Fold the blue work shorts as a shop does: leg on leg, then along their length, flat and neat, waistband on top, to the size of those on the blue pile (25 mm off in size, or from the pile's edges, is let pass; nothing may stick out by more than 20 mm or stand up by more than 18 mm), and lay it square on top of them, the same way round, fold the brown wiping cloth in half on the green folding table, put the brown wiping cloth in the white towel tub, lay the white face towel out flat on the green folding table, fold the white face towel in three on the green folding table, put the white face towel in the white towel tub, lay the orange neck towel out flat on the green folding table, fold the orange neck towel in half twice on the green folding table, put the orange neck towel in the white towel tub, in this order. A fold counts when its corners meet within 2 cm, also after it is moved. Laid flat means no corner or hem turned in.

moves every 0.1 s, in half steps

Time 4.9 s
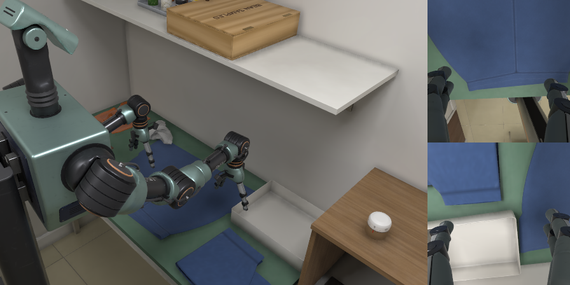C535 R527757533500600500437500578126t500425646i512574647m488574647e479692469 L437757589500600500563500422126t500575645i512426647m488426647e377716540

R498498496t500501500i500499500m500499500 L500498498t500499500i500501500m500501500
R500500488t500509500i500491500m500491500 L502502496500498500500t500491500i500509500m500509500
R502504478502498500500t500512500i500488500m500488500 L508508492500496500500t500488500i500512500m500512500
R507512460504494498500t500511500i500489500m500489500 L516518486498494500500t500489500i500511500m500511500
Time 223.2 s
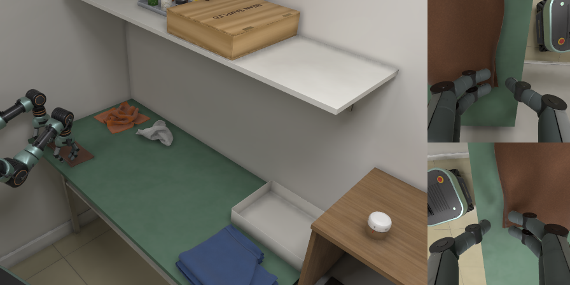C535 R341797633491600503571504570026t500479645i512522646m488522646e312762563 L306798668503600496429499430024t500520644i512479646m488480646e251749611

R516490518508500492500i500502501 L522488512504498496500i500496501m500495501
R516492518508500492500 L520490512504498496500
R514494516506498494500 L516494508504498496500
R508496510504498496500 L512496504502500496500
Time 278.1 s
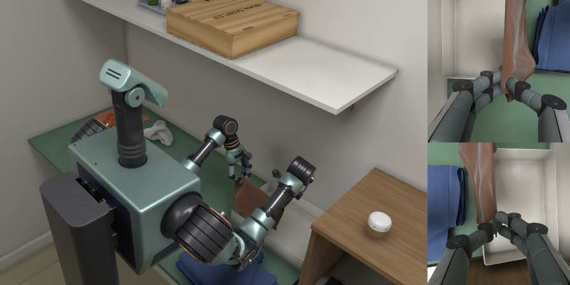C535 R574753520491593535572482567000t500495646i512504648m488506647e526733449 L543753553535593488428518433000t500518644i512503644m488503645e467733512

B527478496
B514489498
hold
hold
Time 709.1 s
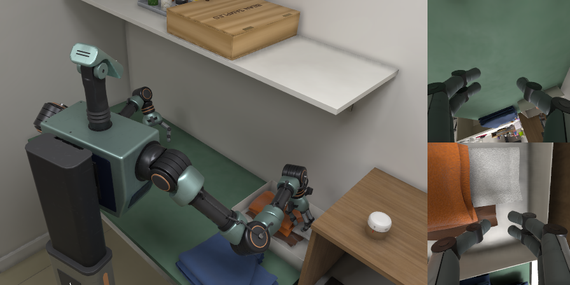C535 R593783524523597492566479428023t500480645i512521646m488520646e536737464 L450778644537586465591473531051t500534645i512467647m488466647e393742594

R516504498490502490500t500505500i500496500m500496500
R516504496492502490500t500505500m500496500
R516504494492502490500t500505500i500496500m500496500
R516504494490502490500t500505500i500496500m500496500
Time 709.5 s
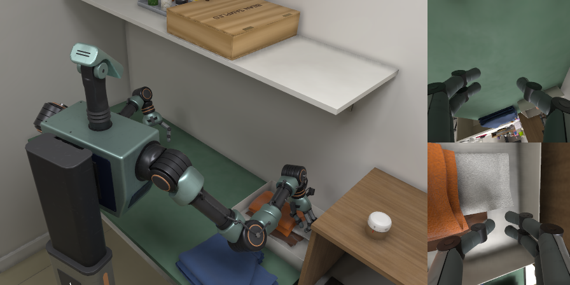C535 R598785523530594484563468429012t500487645i512516646m488515646e534740468 L450778644537586465591473531051t500534645i512467647m488466647e393742594

R516504492490502490500t500505500m500496500
R514506492492500492500t500505500i500496500m500496500
R514506490494500492500t500505500i500496500m500495500
R514508488494502492500m500495500
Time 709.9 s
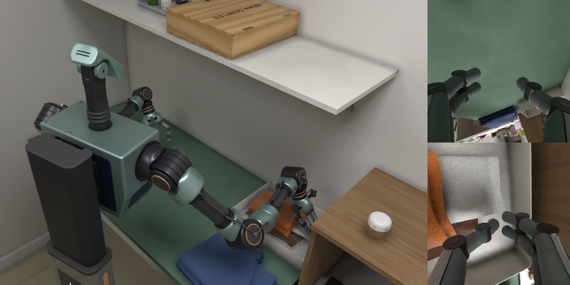C535 R602787522536591478560460431001t500493645i512512646m488511646e533742472 L450778644537586465591473531051t500534645i512467647m488466647e393742594

R514508486492502492500i500496500m500495500
R516508486492502492500i500496500m500495500
R516510486494502492500i500496500
R514512486494502492500i500496500
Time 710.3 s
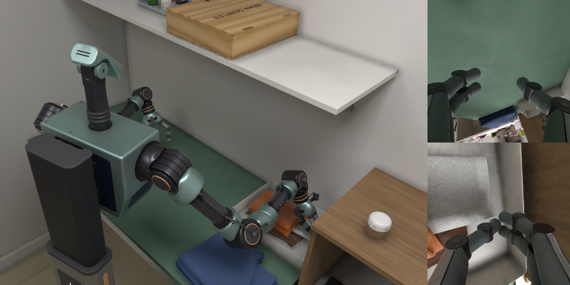C535 R606789519540587473556453432000t500494645i512508646m488506647e532743473 L450778644537586465591473531051t500534645i512467647m488466647e393742594

R512512484494500494500t500502499i500499500
R512508486494500494500t500505498i500498499m500496498
R508506488496502494500t500509496i500495498m500493497
R504504492498502496500t500511495i500494497m500492496
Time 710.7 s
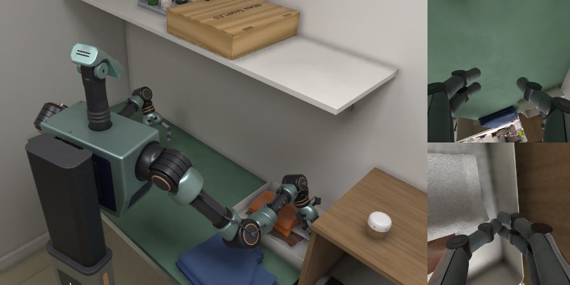C535 R609792516544584469554448434000t500496645i512506646m488504646e531744474 L450778644537586465591473531051t500534645i512467647m488466647e393742594

R500500494498500498500t500504498i500498499m500497498
Rt500501500i500501500m500498500
R498498500i500501500
Rt500501499i500499500m500497499
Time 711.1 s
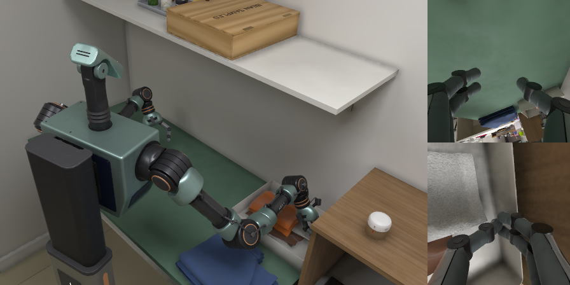C535 R609792515544584468553447434000t500496645i512507646m488505647e531744474 L450778644537586465591473531051t500534645i512467647m488466647e393742594

Rt500501499i500499500
hold
Rt500502499
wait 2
R496502500502500502500
R496506500
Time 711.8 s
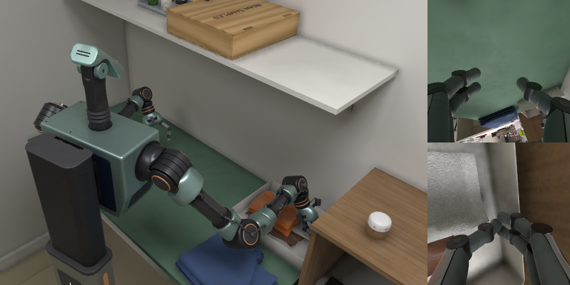C535 R609793516543584469554448434000t500496645i512506646m488504646e531744474 L450778644537586465591473531051t500534645i512467647m488466647e393742594

R496506500504500502500
R496508502504500502500
R498510502504500502500
R498510500504500502500
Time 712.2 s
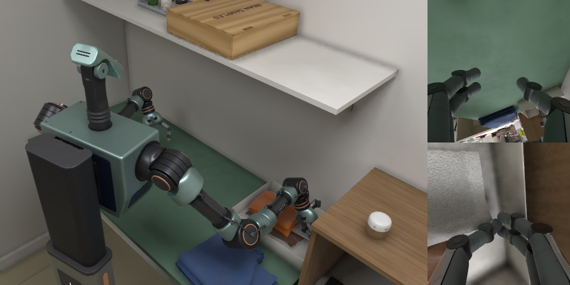C535 R609795516542586471554450433000t500496645i512506646m488504646e530744474 L450778644537586465591473531051t500534645i512467647m488466647e393742594

R498508498502500502500
R498510498502500502500
R498510500
R498510500t500506497i500496498m500495498
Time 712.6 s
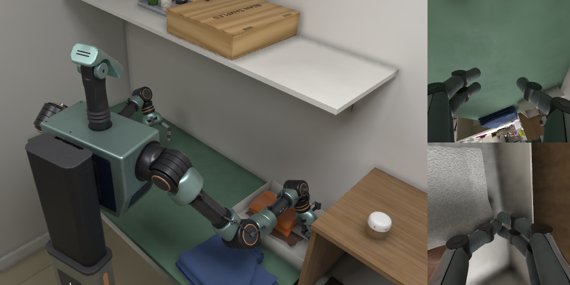C535 R609798516541587472555452432000t500496645i512506646m488504646e530745474 L450778644537586465591473531051t500534645i512467647m488466647e393742594

R498510500t500510495i500494497m500492496
R496508500t500510495i500493497
R498506498502500500500
R498504498
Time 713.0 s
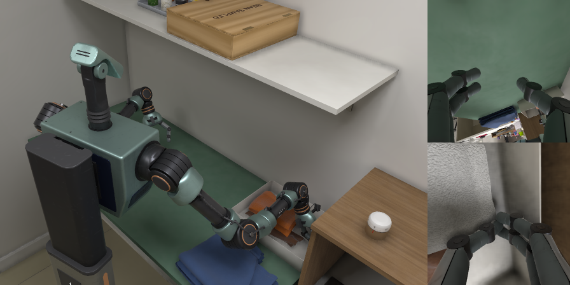C535 R609800516541587473555453431000t500498644i512505645m488503646e530745475 L450778644537586465591473531051t500534645i512467647m488466647e393742594

R498500498
Ri500495498
R498498498
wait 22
R498494498
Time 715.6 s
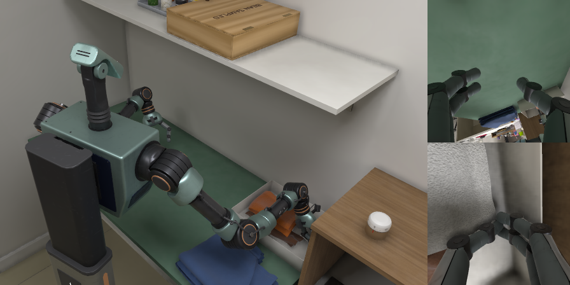C535 R609801516541587473555453431000t500498644i512505645m488503646e530745475 L450778644537586465591473531051t500534645i512467647m488466647e393742594

R496492498
R496488498
R496484496498500500500
R496482496
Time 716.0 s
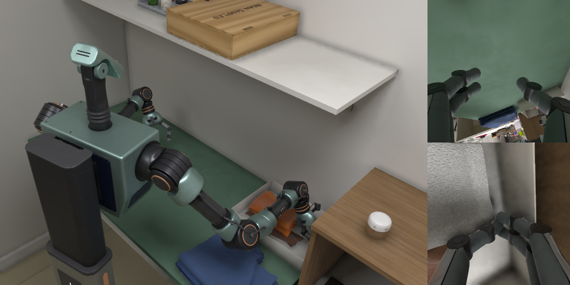C535 R609798516541587472555452432000t500498644i512505645m488503646e530745474 L450778644537586465591473531051t500534645i512467647m488466647e393742594

R496482496
R496480498500500498500
R498478498
R498480498
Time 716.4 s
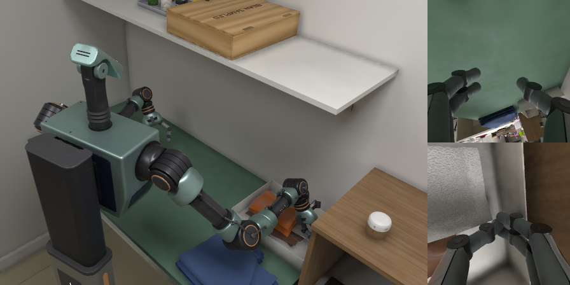C535 R608795515541587472555452432000t500498644i512505645m488503646e531744472 L450778644537586465591473531051t500534645i512467647m488466647e393742594

R496480500t500502499i500499500m500497499
R496482502t500501500i500501500m500498500
R496484500t500500499m500499500
R498486500t500501500
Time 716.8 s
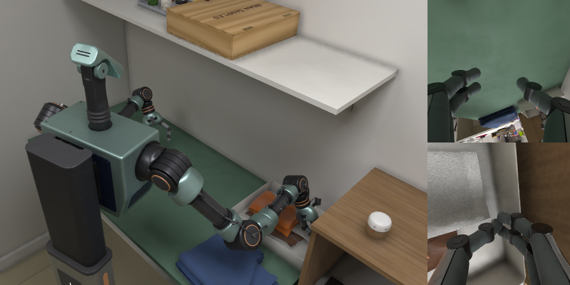C535 R608791516541587472555452432000t500496644i512506646m488504647e531743472 L450778644537586465591473531051t500534645i512467647m488466647e393742594

R498490500t500501499i500499500
R498492500
hold
hold
hold
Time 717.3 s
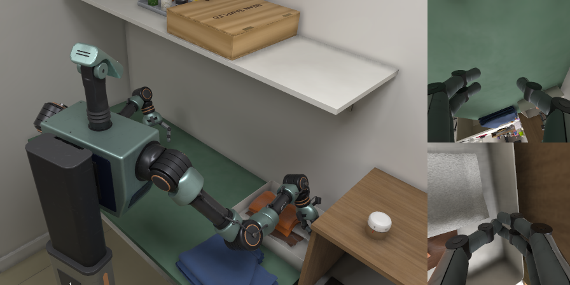C535 R608791516541587472555452432000t500496644i512506646m488504647e532743472 L450778644537586465591473531051t500534645i512467647m488466647e393742594

R498498500500500502500
R496498502504500504500
R496498504508500506500
R496496506510502510500
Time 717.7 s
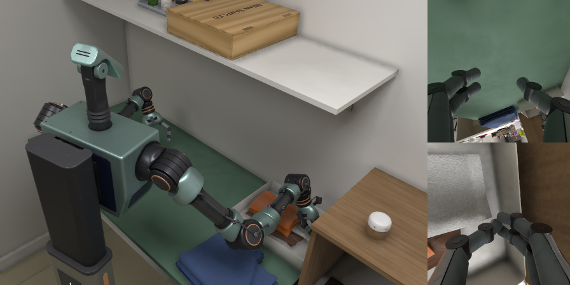C535 R608791517538589475557456430000t500496644i512506646m488504647e533742471 L450778644537586465591473531051t500534645i512467647m488466647e393742594

R496496508510502512500m500498499
R496498508512500512500t500502500
R496498508514500512500
R496498508514500514500m500498499
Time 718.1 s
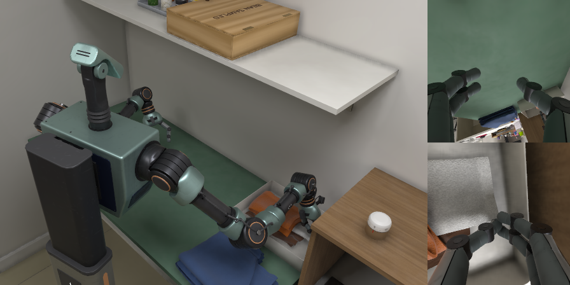C535 R607791519529594483560469426000t500496645i512506646m488504647e535739471 L450778644537586465591473531051t500534645i512467647m488466647e393742594

R496498508512500514500
R496498506512502512500t500501499m500499499
R496500506514502512500
R498500506514500512500
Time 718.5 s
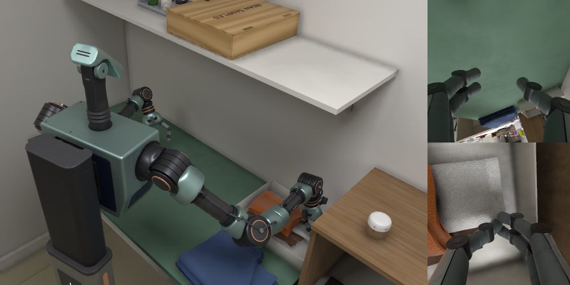C535 R606792521519598492562482423000t500496645i512506646m488505646e537737470 L450778644537586465591473531051t500534645i512467647m488466647e393742594

R498498506514500512500m500498499
R498500506514500514500
R498502506514500514500t500502499m500497499
R498502506512500512500
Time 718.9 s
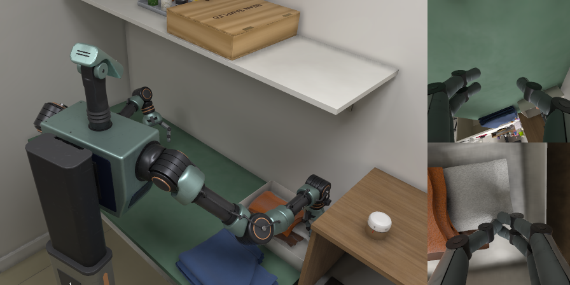C535 R606792523510599501563495422000t500496645i512506646m488504646e539734470 L450778644537586465591473531051t500534645i512467647m488466647e393742594

R498500506512500510500
R498500504510500510500
R498500502508500508500m500498499
R498500500506500504500t500501499
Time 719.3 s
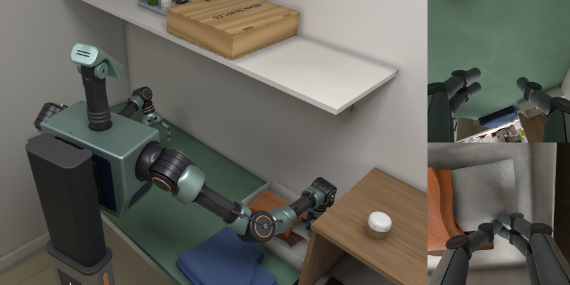C535 R606793524502600509563505422000t500496645i512506646m488504646e540733471 L450778644537586465591473531051t500534645i512467647m488466647e393742594

hold
hold
hold
R494494502500500502500t500499500i500501500m500501500
R492494506502500502500t500491501i500508501m500509501
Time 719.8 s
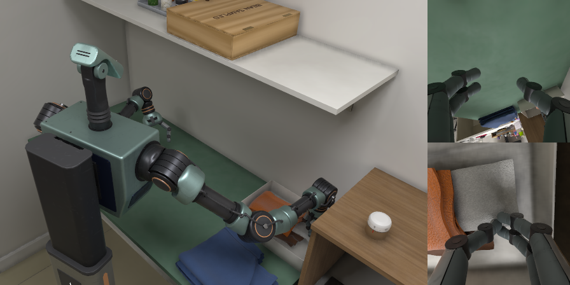C535 R606793524501600510563507422000t500496644i512506646m488504646e541732471 L450778644537586465591473531051t500534645i512467647m488466647e393742594

R490492510504498502500t500481501i500516501m500518501
R488490510504498504500t500480501i500518500m500519500
R488488512504500506500i500513500m500514500
R486488514506500506500
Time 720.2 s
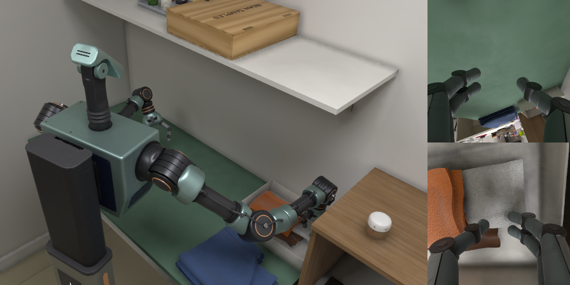C535 R604792527498599513563511423029t500476646i512522647m488522647e541732472 L450778644537586465591473531051t500534645i512467647m488466647e393742594

R484490516506498506500
R484492514506498506500
R484494514506498506500
R486494514506498506500
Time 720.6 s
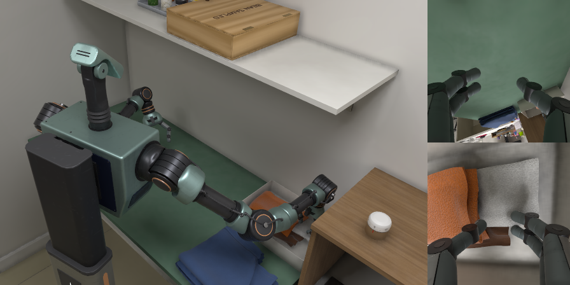C535 R601790530493598517563518425034t500474646i512525647m488525647e541732473 L450778644537586465591473531051t500534645i512467647m488466647e393742594

R486496516508498508500
R486498518508498510500
R486500518508498510500
R486500518510500510500
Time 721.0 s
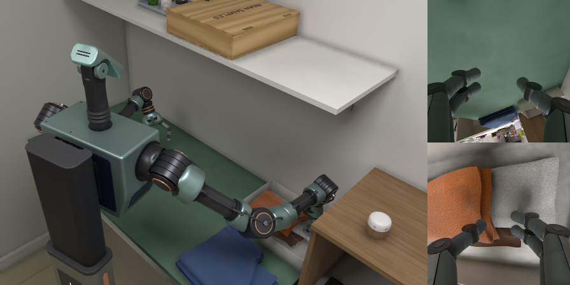C535 R598790534486596523563526427034t500474646i512525647m488525647e541732476 L450778644537586465591473531051t500534645i512467647m488466647e393742594

R488500516510500510500
R488500516508498510500
R488502514508498510500
R488502512508498508500
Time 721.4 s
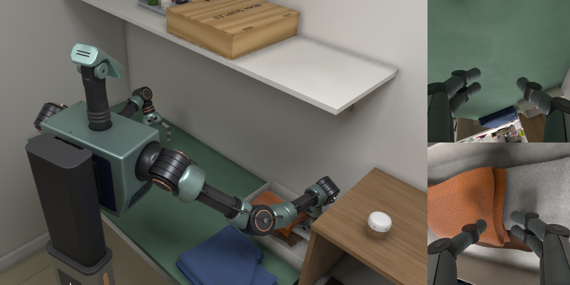C535 R596791538478593529561536429034t500474646i512525647m488525647e541732479 L450778644537586465591473531051t500534645i512467647m488466647e393742594

R490506508
R490508506502500502500
R492508504
R494506502
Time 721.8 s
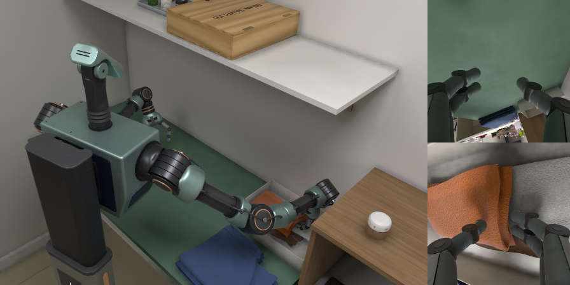C535 R595793540476592531560539430034t500474646i512525647m488525647e541733480 L450778644537586465591473531051t500534645i512467647m488466647e393742594

R496502500
hold
hold
hold
R496496502
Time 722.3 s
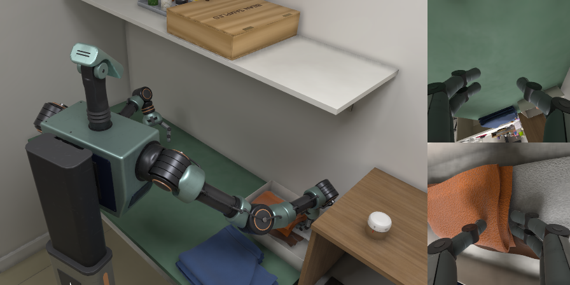C535 R594794540476592531560539430034t500474646i512525647m488525647e541733480 L450778644537586465591473531051t500534645i512467647m488466647e393742594

R494496504
R492498504
R490498504
R490496504
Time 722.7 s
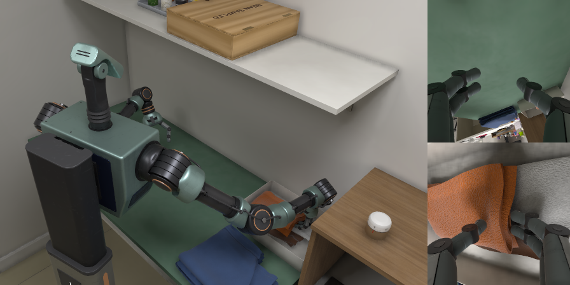C535 R593794541476592531560539430034t500474646i512525647m488525647e540734480 L450778644537586465591473531051t500534645i512467647m488466647e393742594

R492496504
R492496504
R492496504500500498500
R492494504
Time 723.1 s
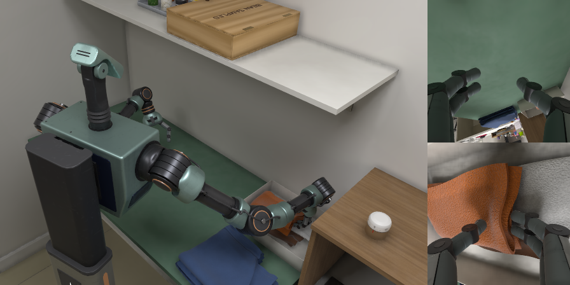C535 R592794542476592531561538430034t500474646i512525647m488525647e540734480 L450778644537586465591473531051t500534645i512467647m488466647e393742594

R494492502
R494490502498500500500
R494488502
R496488502
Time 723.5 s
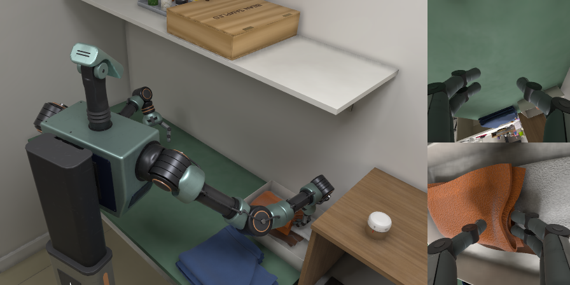C535 R591792543477593530561538430034t500474646i512525647m488525647e540735480 L450778644537586465591473531051t500534645i512467647m488466647e393742594

R496490500500500498500
hold
hold
R498496500
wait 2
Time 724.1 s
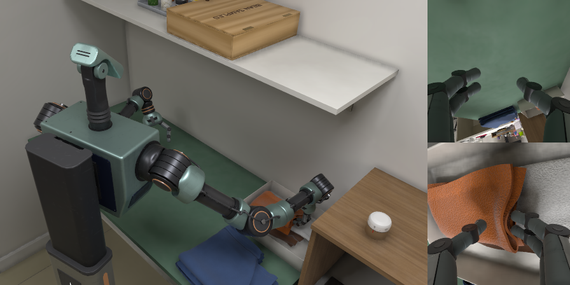C535 R591791543477593530561537430034t500474646i512525647m488525647e540734479 L450778644537586465591473531051t500534645i512467647m488466647e393742594

hold
R498498500
R500498502
R502496504498500498500
R502496504
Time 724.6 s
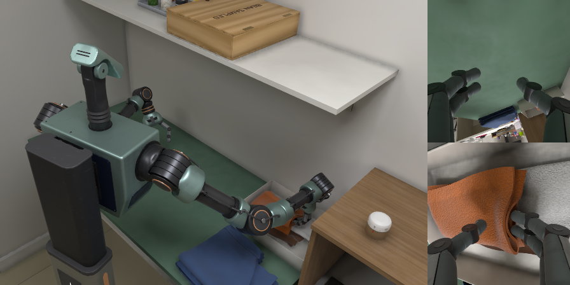C535 R592791544478593529561536430034t500474646i512525647m488525647e540734481 L450778644537586465591473531051t500534645i512467647m488466647e393742594

R502498504
R502498504
R504496506498500498500
R504496504
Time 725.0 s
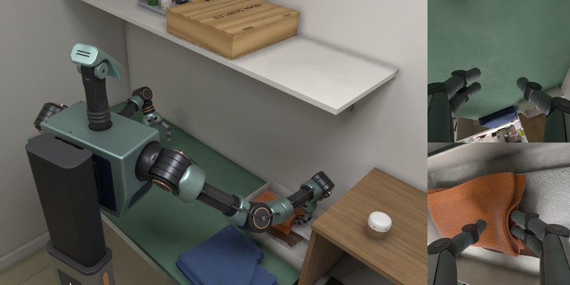C535 R593791545478594528561535429034t500474646i512525647m488525647e540734483 L450778644537586465591473531051t500534645i512467647m488466647e393742594

R502496504
R500498504
R500498504498500498500
R502498502
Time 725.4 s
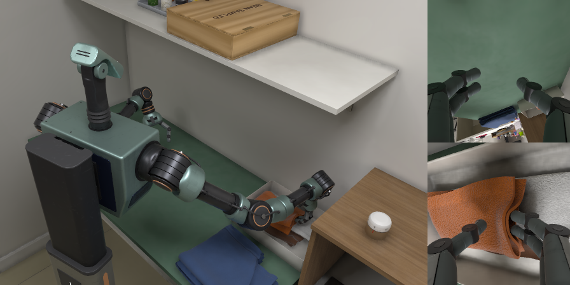C535 R594791546479594527562534429034t500474646i512525647m488525647e540733486 L450778644537586465591473531051t500534645i512467647m488466647e393742594

R500496502
hold
hold
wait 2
R500496500498498500500
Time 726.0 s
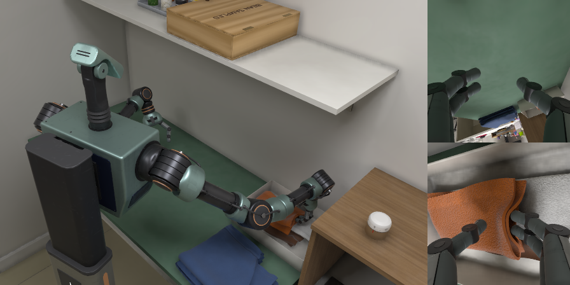C535 R594791547479594527562534429034t500474646i512525647m488525647e540733486 L450778644537586465591473531051t500534645i512467647m488466647e393742594

R500496502496498502500
R500496504494498504500
R502496504494498504500
R502496504494498504500
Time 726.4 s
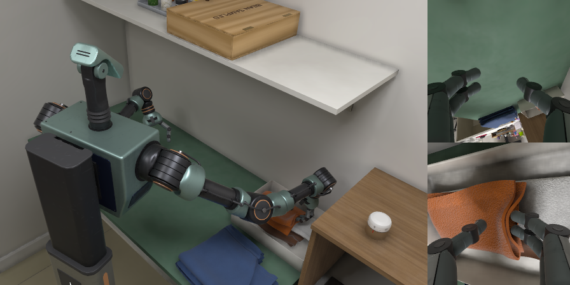C535 R595791547476594523562533429034t500474646i512525647m488525647e541731492 L450778644537586465591473531051t500534645i512467647m488466647e393742594

R500496504492498502500
R500496504494498502500
R498496502496498502500
R498496500496498502500
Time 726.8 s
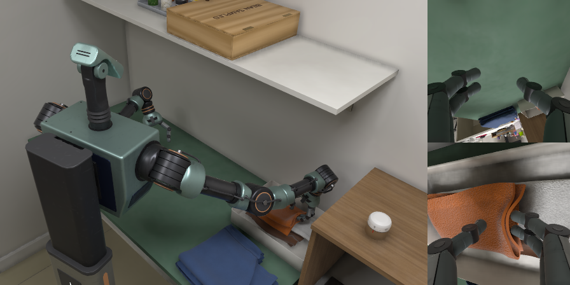C535 R596791548474595519562531428034t500474646i512525647m488525647e542727497 L450778644537586465591473531051t500534645i512467647m488466647e393742594

hold
hold
R496496498
hold
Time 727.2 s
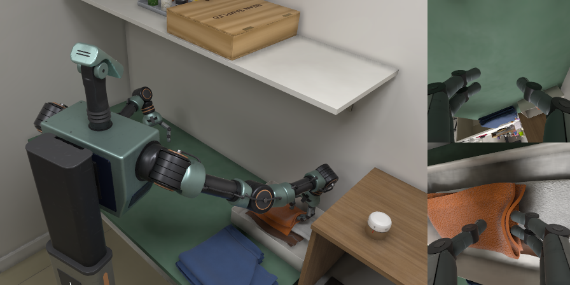C535 R596791548473595517563531428034t500474646i512525647m488525647e542726499 L450778644537586465591473531051t500534645i512467647m488466647e393742594

Rt500504500i500496500m500495500
R496498500500500498500t500505500i500495500
R496498500502502496500t500505500i500495500m500495500
R496498498502502496500t500505500i500495500m500495500
